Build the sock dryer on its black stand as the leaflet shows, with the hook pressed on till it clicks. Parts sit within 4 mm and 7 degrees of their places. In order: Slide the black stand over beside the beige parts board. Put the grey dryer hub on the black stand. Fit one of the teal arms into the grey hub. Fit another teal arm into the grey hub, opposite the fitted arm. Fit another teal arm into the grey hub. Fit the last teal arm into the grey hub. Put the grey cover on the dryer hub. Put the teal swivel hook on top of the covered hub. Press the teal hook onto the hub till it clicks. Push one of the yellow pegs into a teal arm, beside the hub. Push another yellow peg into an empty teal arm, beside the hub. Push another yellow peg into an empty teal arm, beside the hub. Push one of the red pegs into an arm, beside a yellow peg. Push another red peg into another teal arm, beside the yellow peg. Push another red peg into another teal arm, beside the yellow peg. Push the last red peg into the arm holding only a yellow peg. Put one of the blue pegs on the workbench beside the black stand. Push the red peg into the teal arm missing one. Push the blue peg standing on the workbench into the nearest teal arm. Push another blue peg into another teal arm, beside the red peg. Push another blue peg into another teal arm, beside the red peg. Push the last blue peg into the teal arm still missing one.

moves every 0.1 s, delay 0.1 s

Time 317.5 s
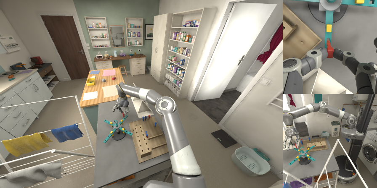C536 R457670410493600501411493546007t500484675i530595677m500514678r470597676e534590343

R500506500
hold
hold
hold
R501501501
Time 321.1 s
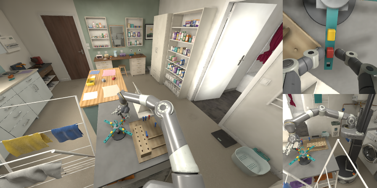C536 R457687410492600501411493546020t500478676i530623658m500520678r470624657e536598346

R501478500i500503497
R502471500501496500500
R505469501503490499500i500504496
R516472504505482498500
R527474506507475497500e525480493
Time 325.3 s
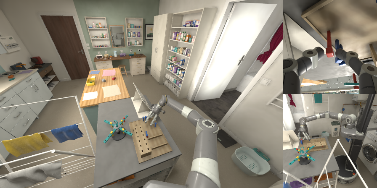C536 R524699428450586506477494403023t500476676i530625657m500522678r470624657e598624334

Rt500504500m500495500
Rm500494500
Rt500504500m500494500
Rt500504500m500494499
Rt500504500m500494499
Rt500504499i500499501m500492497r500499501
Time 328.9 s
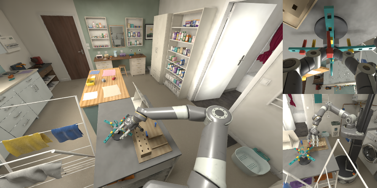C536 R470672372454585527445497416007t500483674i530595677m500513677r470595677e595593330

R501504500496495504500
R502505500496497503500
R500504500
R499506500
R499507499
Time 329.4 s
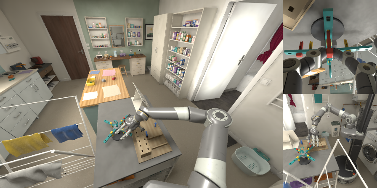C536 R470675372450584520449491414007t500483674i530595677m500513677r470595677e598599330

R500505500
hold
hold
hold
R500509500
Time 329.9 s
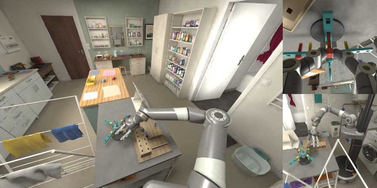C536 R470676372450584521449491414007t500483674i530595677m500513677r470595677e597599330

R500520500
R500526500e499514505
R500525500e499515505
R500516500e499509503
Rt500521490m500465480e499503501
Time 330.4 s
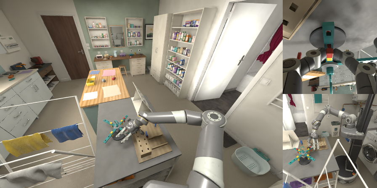C536 R469688372450584520449491414007t500483674i530595677m500513677r470595677e596605332

Rt500507497m500487495
Rt500499500m500501500
Rt500498500m500502500
Rt500497500m500503500
Rt500496500m500503500
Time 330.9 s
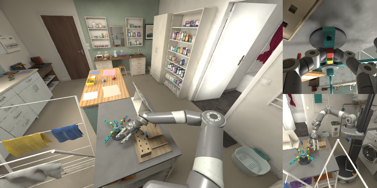C536 R470687372450584521449491414013t500481675i530595677m500517678r470595677e596605332

Rt500494500i500515492m500506499r500514492
Rt500496501i500520488m500504500r500521487
Rt500498501i500521487m500503500r500521486
Ri500516489r500515489
Ri500510492r500510492
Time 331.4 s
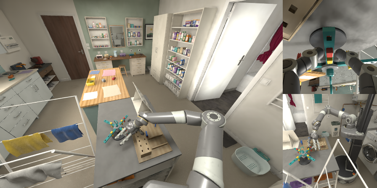C536 R470687372450584520449491414023t500476676i530619662m500521678r470617663e596605332

Ri500505495r500507495
Ri500504496r500504497
Ri500503497
Ri500503497
Ri500505496r500502498
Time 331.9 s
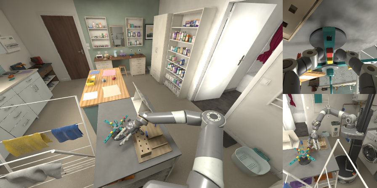C536 R470687372450584520449491414023t500476676i530619662m500522678r470622659e596605332

Rt500490504i500505496m500510503
Rt500468507m500532506
Rt500445504i500504497m500550504
Rt500446498m500556497
Rt500458493m500539494
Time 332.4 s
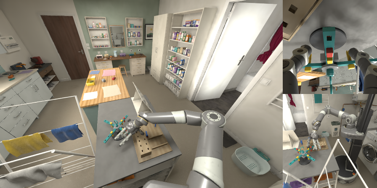C536 R470687372450584520449491414132t500423681i530624658m500579682r470622659e596605332

Rt500478493
Rt500489496
hold
R501498500t500502499m500497499
R502491500497501499500t500511500m500489500
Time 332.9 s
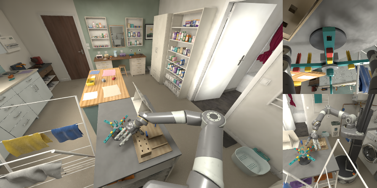C536 R470687372450584520449491414153t500409676i530624658m500589679r470622659e597605332

R505484500493503499500m500489499r500502498
R514487501488505499500t500510499m500489499
R526493502483507499500t500508499m500489499e512505493
R536498503479509500500t500507499m500488500r500503497e519514490
R540501502476509502500t500506499m500487500e520518489
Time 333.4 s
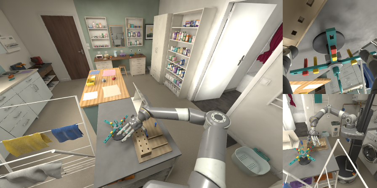C536 R481682373453588504440471426122t500424676i530624658m500569678r470621660e602605329

R542502502475509503500t500507500m500487501e519520489
R543502502475510504500t500508500m500487500e520521487
R543504502475510506500t500508500m500489500e519524487
R541508501477510507500t500509500m500495500e517525487
R533517501483507505500t500509500m500497500e513523489
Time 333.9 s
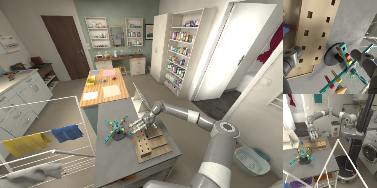C536 R503684373442577475434437459095t500434676i530624658m500552678r470621660e613617321

R523524501490504503500t500510500
R512522500495501501500t500510500
R504516500t500502500i500501499m500493500r500503497
R501509500t500511500i500498502m500477497r500500499
Rt500504500i500501499m500501500r500504496
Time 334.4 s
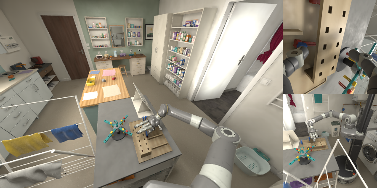C536 R510693373439573470435432467075t500444676i530623659m500543678r470619662e615624320

Ri500502498r500503497
Rr500503497
Ri500503497r500503497
Rr500503497
R499500500
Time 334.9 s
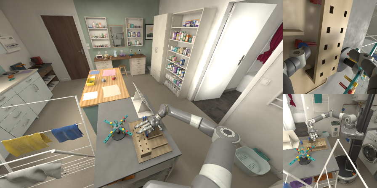C536 R510693373439573470435432467079t500448676i530622659m500550678r470616664e615624320

R496503502r500505496
R493507504
R493508504
R494508502r500505496
R497507501r500505496
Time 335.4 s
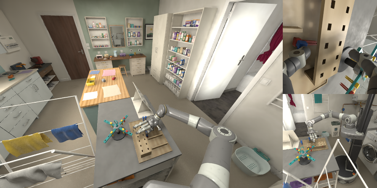C536 R507696375439573470435432467078t500449676i530622659m500550678r470621660e612626322

R500506500t500498500
R501505500t500496500
Rt500494500r500502498
Rt500492500
Rt500491500
Rt500489501
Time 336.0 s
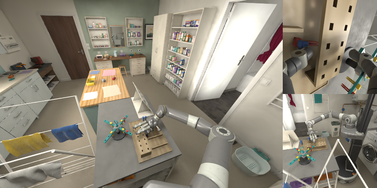C536 R507697375439573470434432467075t500453675i530622659m500550678r470623659e612626323

R500503503t500489501
R499503506t500488501
R499505509t500487501
R500506508t500487501
R500502506t500499500
R499500504t500505500
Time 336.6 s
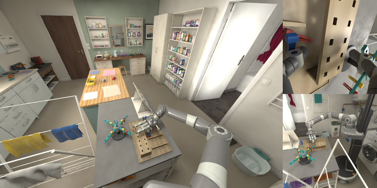C536 R506698378439573470434432467087t500441676i530622659m500550678r470623659e610627324

R499501503
Rt500505500
hold
hold
hold
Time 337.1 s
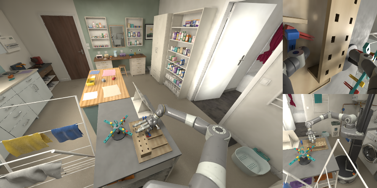C536 R506699379439573470435432467081t500447676i530622659m500550678r470623659e609627325

hold
hold
R506492496e506500494
R512485492e513495490
R517487487
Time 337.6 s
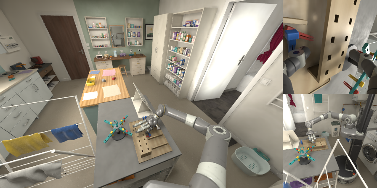C536 R508697378439573470435432467080t500447676i530622659m500550678r470623659e612627322

R517492482
R515496481
R512503481
R507507489
R502509497
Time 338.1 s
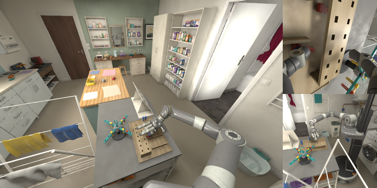C536 R516694369439573470434432467080t500447676i530622659m500550678r470623659e619624314

R500506500
hold
R499501503
R497502506
R496503507
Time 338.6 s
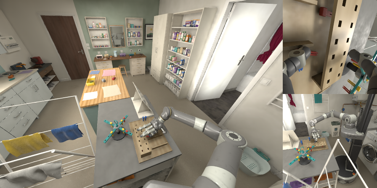C536 R516696370439573470435432467079t500449676i530622659m500550678r470623659e618625316

R497504507t500498499
R497503506t500499500
R497502506
R498502506
R498501506
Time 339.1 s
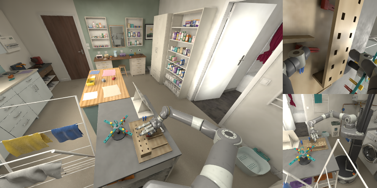C536 R514698373439573470435432467080t500447676i530622659m500550678r470623659e616626319

hold
hold
R500500500
hold
R500500501500502500500
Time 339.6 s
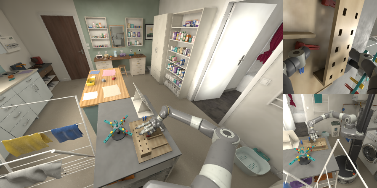C536 R514698374439573470434432467080t500447676i530622659m500550678r470623659e615626319

R500499503500508500500e507508492
R499499505500515500500
R499499509500523500500
R498498511500530500500
R498497511501529500500
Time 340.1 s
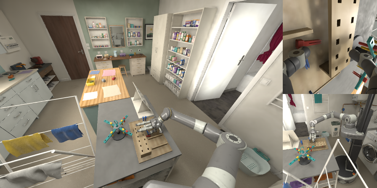C536 R513698379433574492427432492080t500447676i530622659m500550678r470623659e622628311

R498497509501525501500
R498498506501518501500e510498488
R499499504501510501500
R499499502501505500500
R500500501500502500500
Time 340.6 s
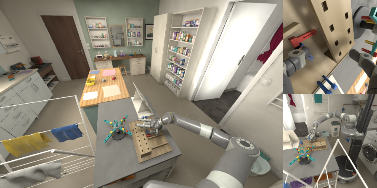C536 R512696382433573512428432513080t500447676i530622659m500550678r470623659e626625305

R500500500
hold
hold
R500503500
R499507500500499500500
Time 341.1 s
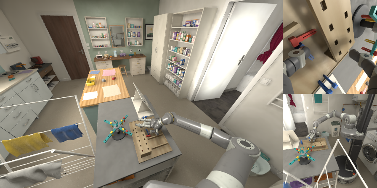C536 R512697383433573512428432513080t500447676i530622659m500550678r470623659e626626305

R499507501
R500506501
R500504500
hold
Rt500496500
hold
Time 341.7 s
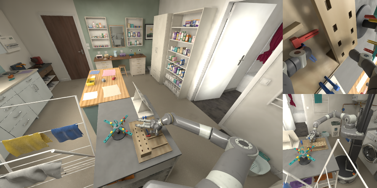C536 R512699383433573512428432513077t500450676i530622659m500550678r470623659e625627306

R498502501t500495500
R495502506501498500500
R492502513501497501500t500494500
R490502517500496501500
R490502518500495501500t500494500
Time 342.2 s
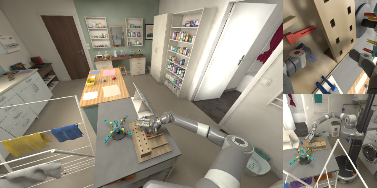C536 R509699388433573509427432509078t500449675i530622659m500550678r470623659e622628311

R490502519500493500500t500494500
R491503520500490500500t500493500
R492503521501487501500
R494503520501485501500t500493501
R498503516500484500500
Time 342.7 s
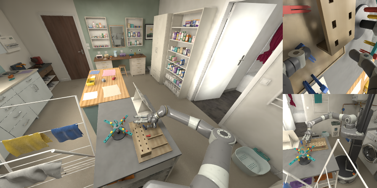C536 R505699398432573493427432492079t500449675i530622659m500550678r470623659e610630324

R503503512500483500500
R506503509500484501500t500492501
R507503507500485501500e479503515
R508503506500483500500e474500518
R510504506500480500500t500491500e469495519
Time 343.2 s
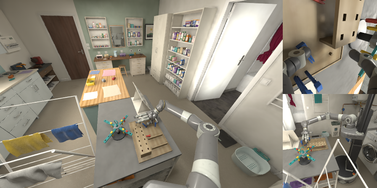C536 R508700402437573474433431472079t500449676i530622659m500550678r470623659e597630334

R512504507500479500500e464494520
R514503508500479500500t500490500e459495521
R514503507500480499500t500489500e456496521
R514503507500480499500e452499519
R512503506500484499500
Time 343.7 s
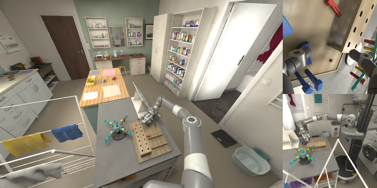C536 R516699405451573452449431448079t500449676i530622659m500550678r470623659e576627345

R507503504500489499500t500489500
R504503501t500489500
hold
R501503499499499500500t500489500
hold
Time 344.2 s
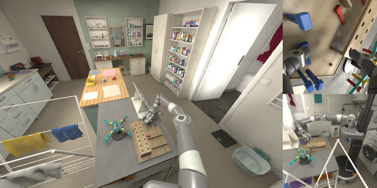C536 R518699406456573448454432443081t500447676i530622659m500550678r470623659e567627347

hold
hold
R499502500499505500500
R499499501499511500500
R499498501499515500500
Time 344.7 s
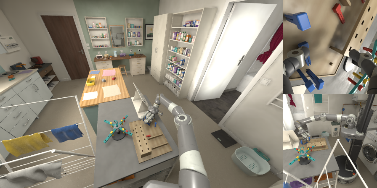C536 R518698406453573451449432448083t500444676i530622659m500550678r470623659e572626346

R498498501500518500500t500493500
R497500501500522501500t500496500e547505480
R497500501500526501500t500498500
R497500501500524501500t500499500
R497500501500519502500t500500501
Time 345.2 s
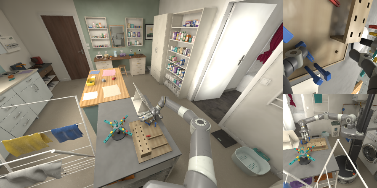C536 R516698407438574474432432472086t500441676i530622659m500550678r470623659e594627336

R497500501500514502500t500502501
R498500500500509501500t500503500e514507490
R499503500t500503500
R500506500t500504500
R500507500t500503500
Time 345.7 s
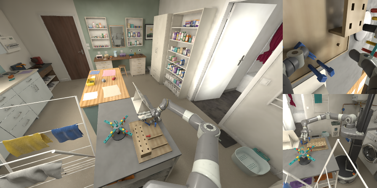C536 R515700408434573483429432482080t500448676i530623659m500550678r470623659e601630332

R500507500
hold
Rt500496500
Rt500495500
Rt500494500
R500503499t500493500
R502503499500495501500t500492500
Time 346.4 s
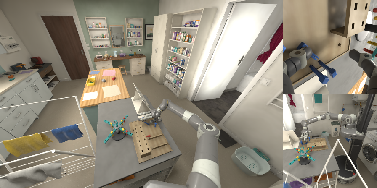C536 R515700408434573482429432481076t500451675i530623659m500550678r470623659e601631332

R505503499500490501500
R506504499500488500500t500491501
R507504499500488500500t500490501
R507504500500488500500t500489501
R508504500499487500500t500488501
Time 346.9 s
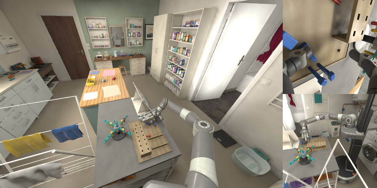C536 R518700407438573470435431467076t500452675i530623659m500550678r470623659e593629337

R508504500499487500500t500487501
R508504501500488499500t500487500
R509504502500488499500t500486500
R509504503499489500500t500485500
R508505504499491500500
